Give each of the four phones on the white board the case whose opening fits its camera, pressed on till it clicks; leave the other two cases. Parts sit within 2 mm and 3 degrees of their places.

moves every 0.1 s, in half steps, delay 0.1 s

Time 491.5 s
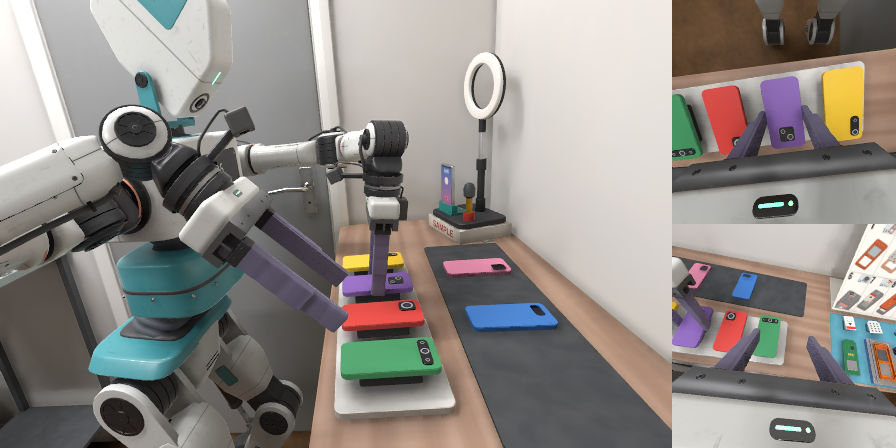C517 R500553343570571497496500400087e394528304 L515583405488599500504500600064e503526476

L500546500
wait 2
L500536500502500501500
L500528500
L500520500
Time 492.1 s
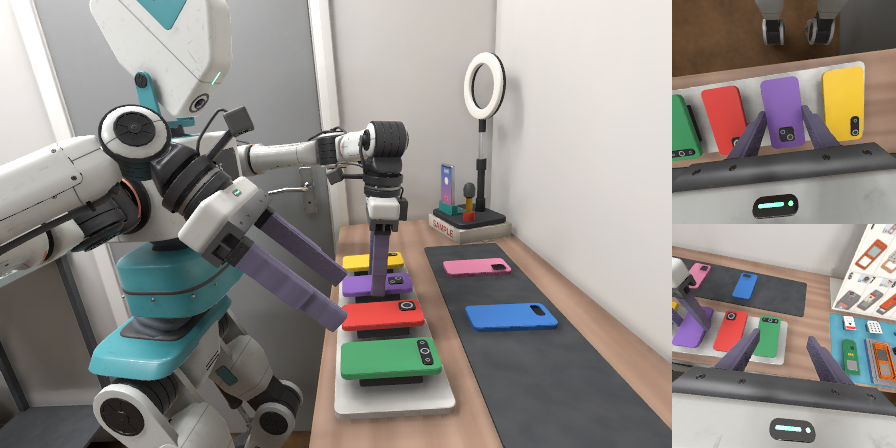C517 R500553343570571497496500400087e394529304 L515583405488599500504500600064e503526476

L500512500502500499500
L500504500
L500498500
L500496500
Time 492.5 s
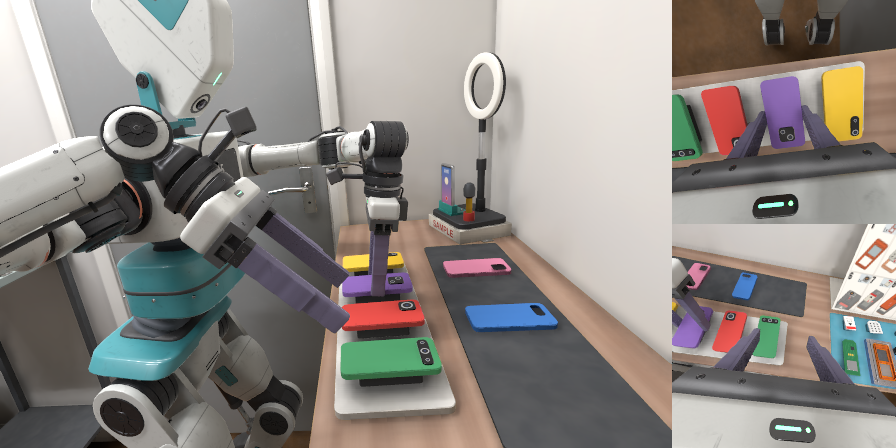C517 R500553342570572497496500400087e394529304 L515583405488599500504500600064e503526477

hold
hold
L500496500500500500523
hold
hold
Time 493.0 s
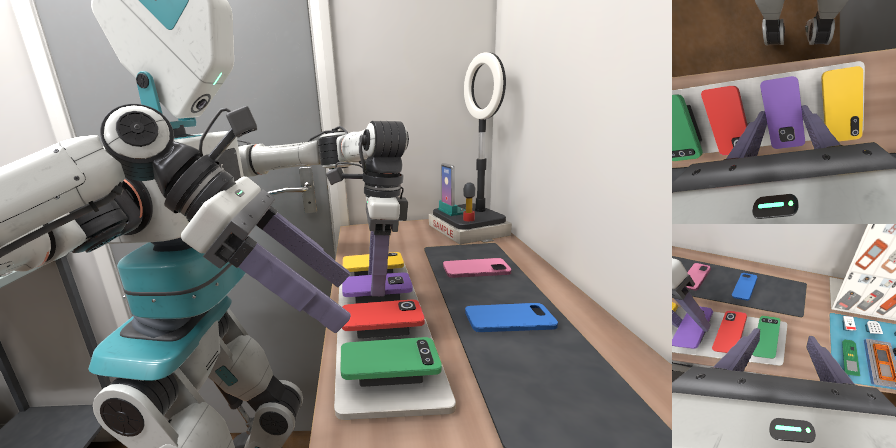C517 R500553342570572497496500400087e394529304 L515583405488599500504500600064e503526477

hold
L500500500
hold
hold
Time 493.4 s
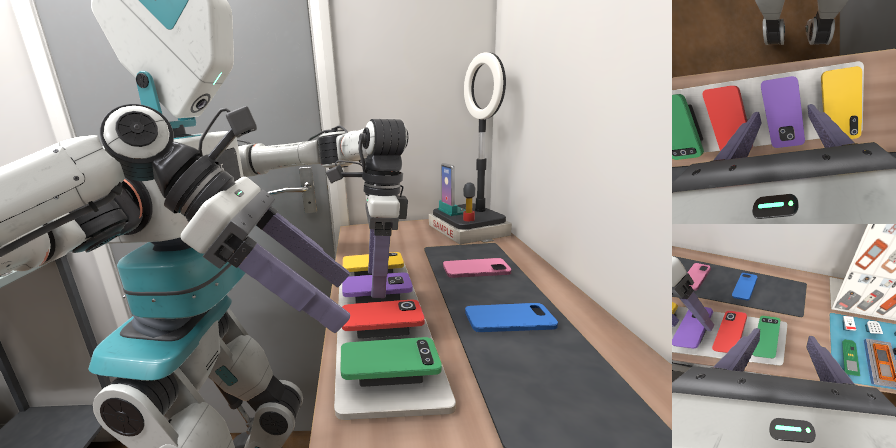C517 R500553342570572497496500400087e394528304 L515582405488599500504500600087e503526477

hold
L500490500
L500474500
L500452500
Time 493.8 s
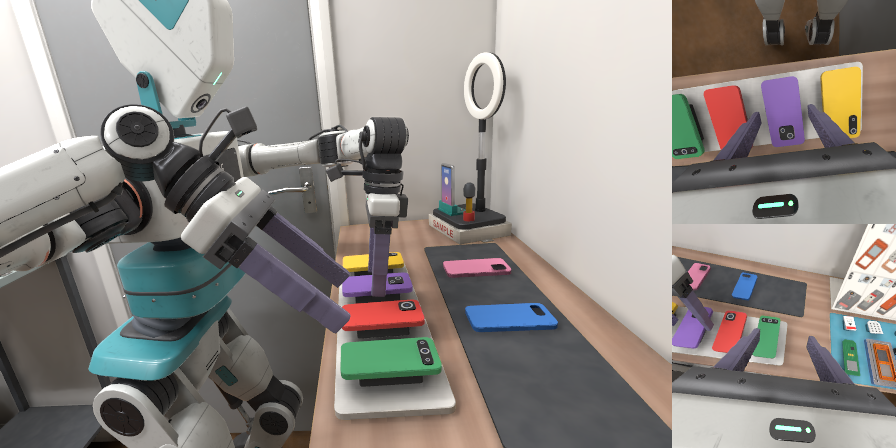C517 R500553342570572497496500400087e394529304 L515581405488599500504500600087e503525477

L500432500
L499424502e491446496
L493426506e490440501
L484444517e494446518
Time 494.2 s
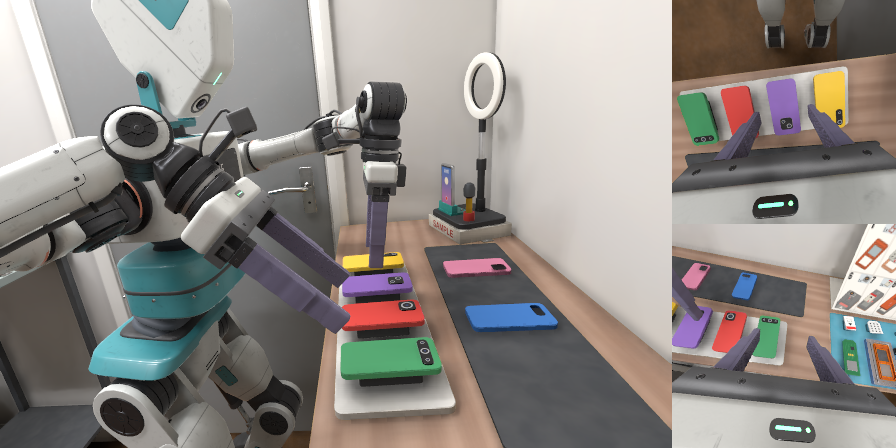C517 R500553342570572497496500400087e394529304 L515566406488599500504500600087e502517476

L471462532e502460539
L457474548e506466561
L445480560e504468571
L447484557e501476568
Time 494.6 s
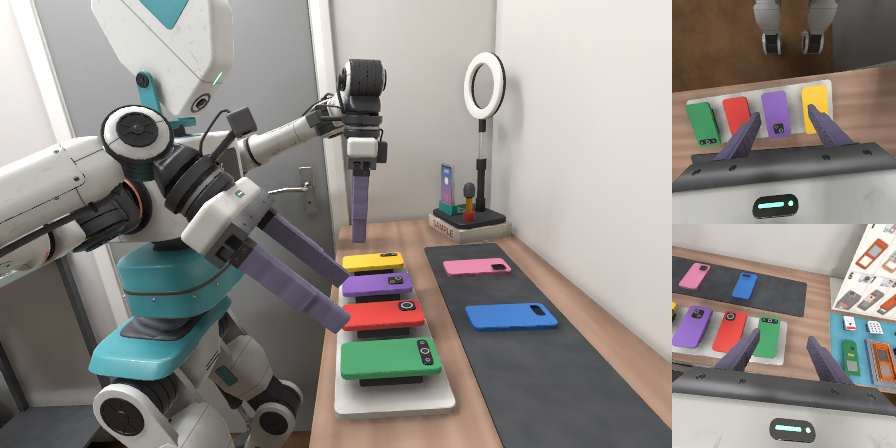C517 R500553342570572497496500400087e394528304 L507558414488599500504500600087e502507484

L456488547
L469492533
L482494519
L492496508
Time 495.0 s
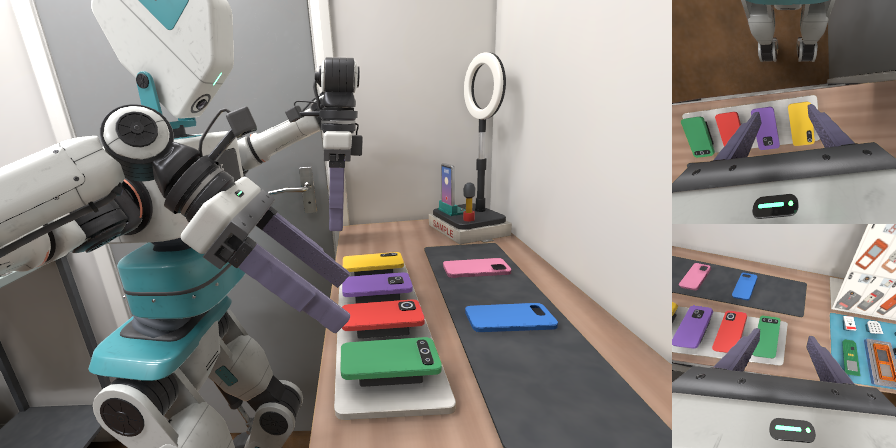C517 R500553342570572497496500400087e394529304 L499555423488599500504501600087e502503496

L497500503502500499500
hold
hold
L502500499
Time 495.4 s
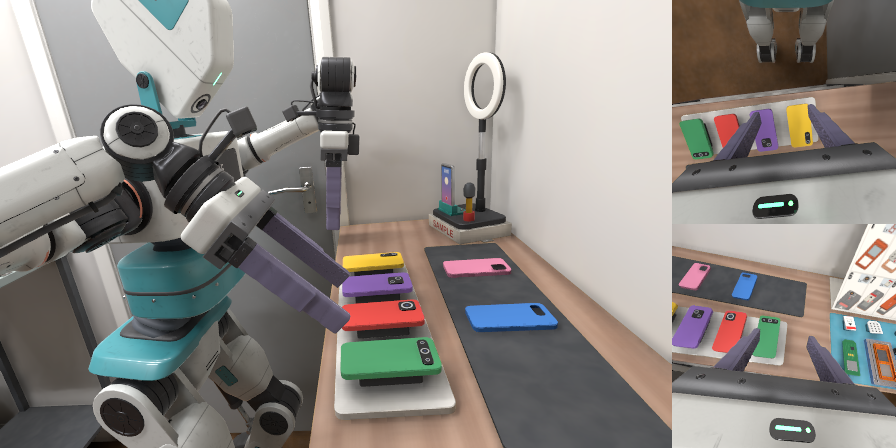C517 R500553342570572497496500400087e394529304 L498555424489599501504500600087e502503497

hold
hold
hold
hold
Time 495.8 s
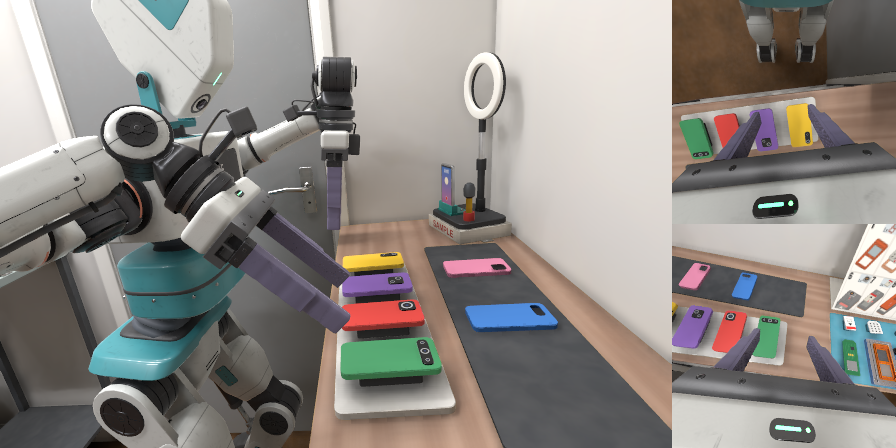C517 R500553342570572497496500400087e394529304 L498555424488599501504500600087e502503497

hold
hold
hold
hold
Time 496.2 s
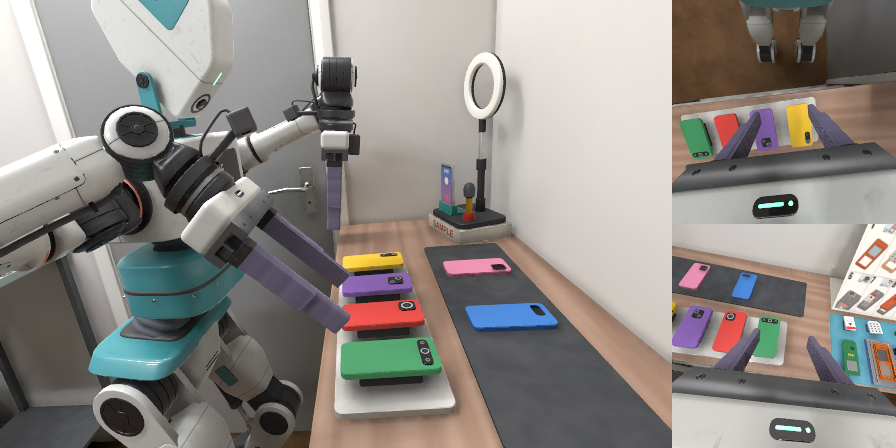C517 R500553342570572497496500400087e394529304 L498555424488599501504500600087e502503497

done
